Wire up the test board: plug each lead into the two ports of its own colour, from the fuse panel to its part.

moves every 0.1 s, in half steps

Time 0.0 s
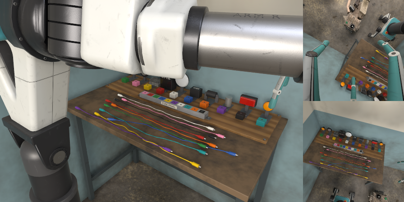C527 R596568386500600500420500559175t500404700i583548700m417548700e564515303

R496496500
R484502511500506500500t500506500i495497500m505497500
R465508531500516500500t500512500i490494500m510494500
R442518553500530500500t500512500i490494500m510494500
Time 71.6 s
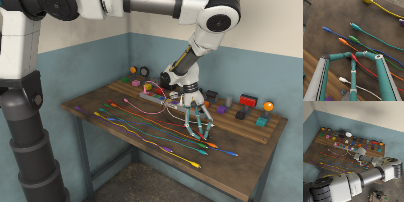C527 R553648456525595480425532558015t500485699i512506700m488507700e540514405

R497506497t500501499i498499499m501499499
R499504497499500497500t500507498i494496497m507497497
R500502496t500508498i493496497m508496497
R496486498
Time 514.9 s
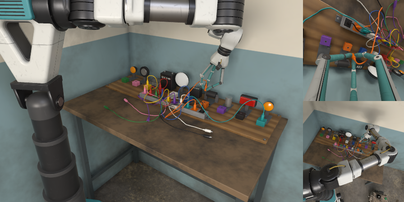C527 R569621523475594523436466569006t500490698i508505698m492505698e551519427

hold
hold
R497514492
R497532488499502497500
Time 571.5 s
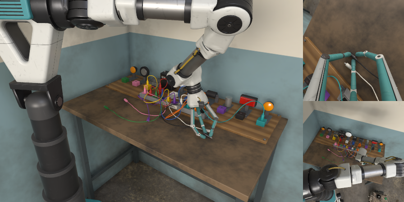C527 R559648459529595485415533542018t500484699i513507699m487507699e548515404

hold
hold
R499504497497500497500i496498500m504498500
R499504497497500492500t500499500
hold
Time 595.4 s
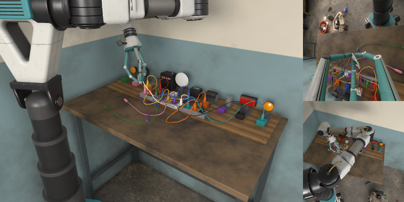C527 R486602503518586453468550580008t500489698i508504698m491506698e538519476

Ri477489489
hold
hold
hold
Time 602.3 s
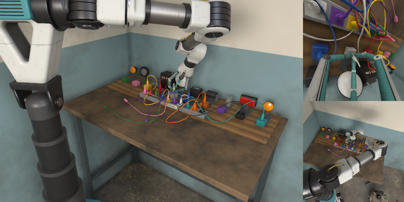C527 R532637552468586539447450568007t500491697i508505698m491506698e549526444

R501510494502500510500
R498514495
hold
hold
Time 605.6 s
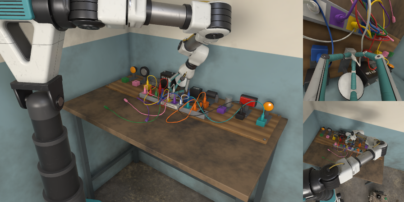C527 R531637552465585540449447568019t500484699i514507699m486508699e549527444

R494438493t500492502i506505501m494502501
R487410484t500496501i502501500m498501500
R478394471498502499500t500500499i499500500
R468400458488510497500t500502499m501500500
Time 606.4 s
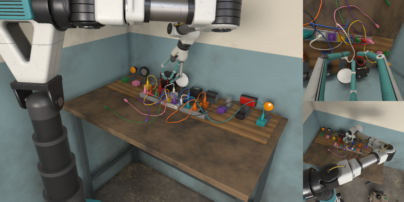C527 R523615539474592529457462582026t500480699i516510700m483510700e551520431

R435470424464534489500i501500500
R431482418464534489500
R430492415464534489500
R430502415464532489500e503496514
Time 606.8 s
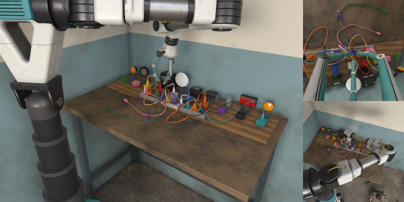C527 R513613526484598515471481594026t500481699i517510700m483510700e551519430

R429512417463532490500
R433520423463532490500
R438528427463534490500
R443536434464534489500
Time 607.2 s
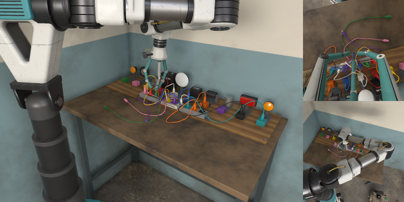C527 R504617513490600497488501599026t500481699i517510700m483510700e550520435

R450544444464534489500
R459552454464532489500
R467560466464532489500
R475566476469528491500
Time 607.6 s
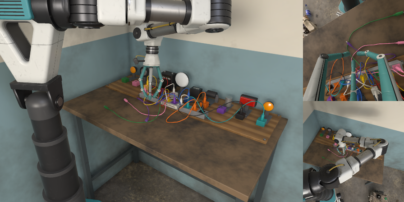C527 R498625505495598479507521598026t500481699i517510700m483510700e549523445

R481570483475522493500
R488566488
R492558492
R495540496
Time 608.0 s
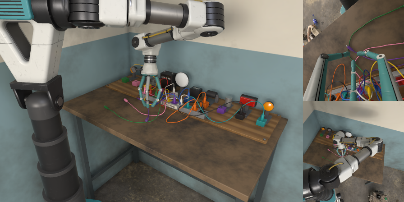C527 R496634503495596471514530594026t500481699i517510700m483510700e546528454

hold
hold
hold
hold
hold
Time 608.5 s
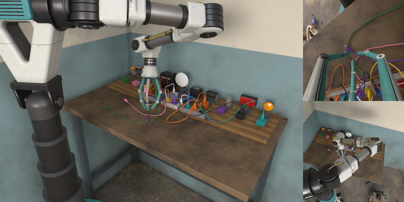C527 R496637503495596471514529595026t500481699i517510700m483510700e546529454

R496510485488504502500t500495500i504502500m496502500
R493522475474508504500e488510532
R493532471463512506500e480518550
R494536473460512507500e475524559
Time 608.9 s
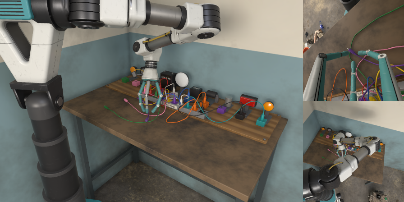C527 R495641499491591459517542589035t500476699i521512700m479512700e545530458

R493534480467510505500e475526552
R494532484474506504500e480520541
R495526491486504503500e486516527
R497520492
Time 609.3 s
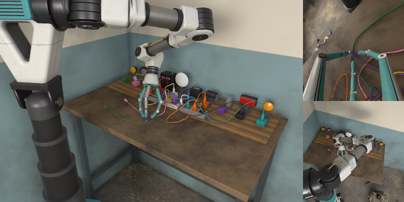C527 R494645496487584448519554582035t500476699i521512700m479512700e541533466

R495512487
R492506477
R490502467
R489500460
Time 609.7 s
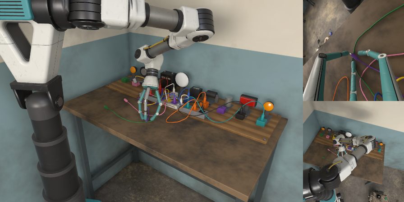C527 R494647493487584447520554582035t500476699i521512700m479512700e541534465

R488498458
R489498456
R489498456
R488496458
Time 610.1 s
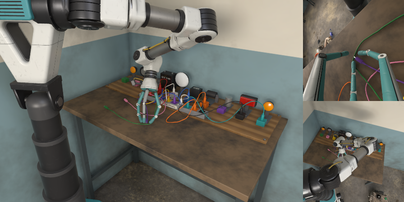C527 R492647486487584448520554582035t500476699i521512700m479512700e543534461

R491490470
R493482482t500503500i497499500m502498500
R498468499510498498500t500505500i496498500m504497500
R502456516521494496500t500501499i497499499m502498499
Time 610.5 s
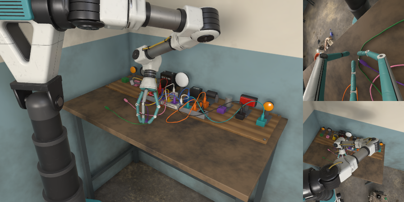C527 R492644484488585449519552583029t500479699i518510700m482510700e544533458

R508452538531492494500t500506498i492495497m508495497
R510456559533490495500t500502500i497498499m503499499
R513466571530492496500t500507499i493496498m508496498
R514476574524492495500t500509497i489494496m511494496
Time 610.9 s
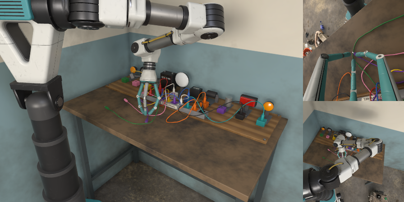C527 R493639492492592462517539591018t500483698i513507698m487508698e546529453

R514482565519494495500t500498501i504502502m496502502e499488508
R510488552514496497500
R505492533t500493503
hold
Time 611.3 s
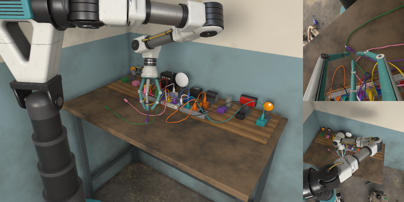C527 R496637502494595470515530594025t500481700i516509700m484510700e546528455

R499496506503500499500
hold
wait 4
R498498499
R498500499
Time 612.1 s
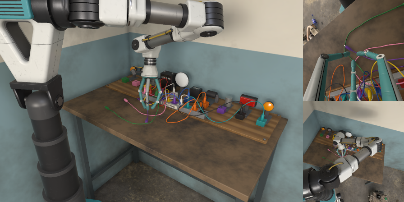C527 R496637503495596471515529594025t500481700i516509700m483510700e546528455

hold
hold
R499498497
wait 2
R493508480490500502500t500495500i505503500m496502500
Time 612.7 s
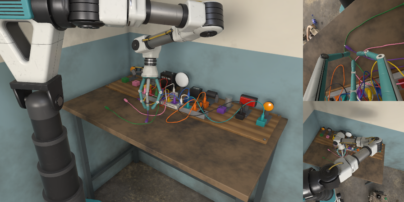C527 R496637503495596471515529594025t500481700i516509700m483510700e546528455

R487518464479500504500m495503500
R486530452467502505500m496502500
R485536454461502505500
R490536463465502505500
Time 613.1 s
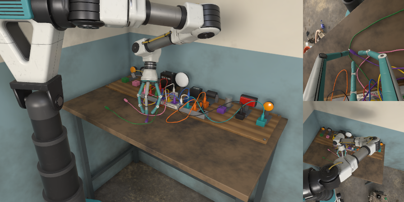C527 R495641496492590458515543589036t500476700i521512700m479512700e544531459

R491534475474502504500
R494528484
R495522487
R495512482
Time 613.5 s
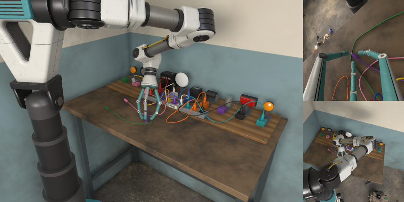C527 R493646492490585448514553584036t500476700i521512700m479512700e542534464

R494506473
R491502461
R489500450
R488498442
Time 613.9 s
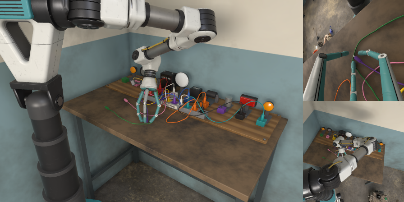C527 R493647487490585448515553584036t500476700i521512700m479512700e543534461

R487498440
R489498441e513488469
R489496445498500499500e512488472
R491490461e510490478
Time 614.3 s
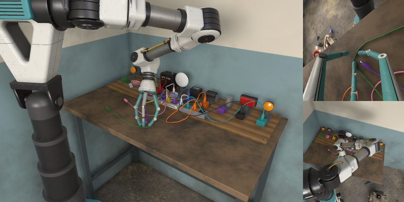C527 R491647479491585449514552584037t500476700i521512700m480516699e545533456

R495484476500500500500t500503500i497498500m500495500
R498468495509502499500t500505500i495497500m501493500
R503454523521502496500m504497500
R507450555528500495500t500503499i497498499m503498499
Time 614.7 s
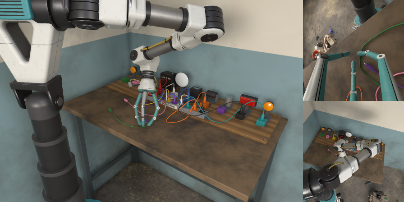C527 R491643478491587452515549586028t500480700i517510700m481511699e546531452

R512456579531500494500t500501500i499500500m502499500
R514468593528500495500t500499500
R515480591521500496500t500499500i501501500
R513488582517500496500
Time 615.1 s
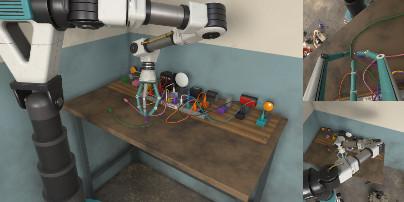C527 R493638491494594466516535592026t500480699i516510700m483510699e547529451

R511492566512500497500
R505494544
hold
hold
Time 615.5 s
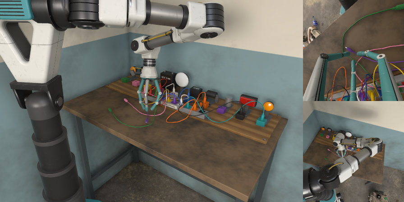C527 R495638500495595471517530594026t500481699i517510699m483510699e546529454

hold
R498498499
hold
R497500497t500502500i498499500m502499500
R496510485499498502500t500503499i496497499m505497499
R493522471497498501500t500516495i480488492m520488492e502498494
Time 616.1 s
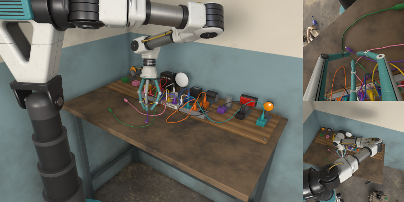C527 R495638500495596471516530594022t500482699i515509699m485509699e546529454

R492530464496496500500t500502500i498499500m502499500e500506496
R492534464496498500500t500511497i486492495m513492495e500508496
R491532470t500494503i508505504m492505504
R494530478t500495502
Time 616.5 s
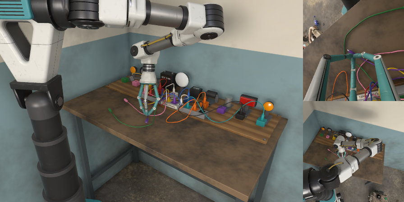C527 R494643495495595469515532594001t500492697i505503696m494502696e546530453

R495522487
R497518492
R497514497
R497514497
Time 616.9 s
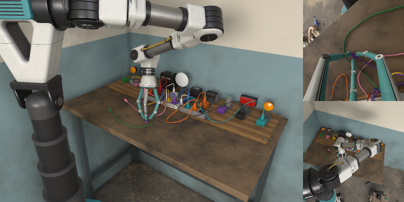C527 R494647494495595468515532593017t500485699i513507699m487507699e546531453

R496512494
R496508489
R496508485
R496508483t500499501
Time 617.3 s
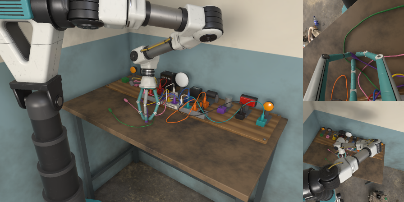C527 R494647493495595468515532593017t500486698i513507699m487507699e546532453

hold
Rt500500501
Rt500500501
hold
Rt500500502
hold
R498504495500500500500t500499501i498499500m502499500
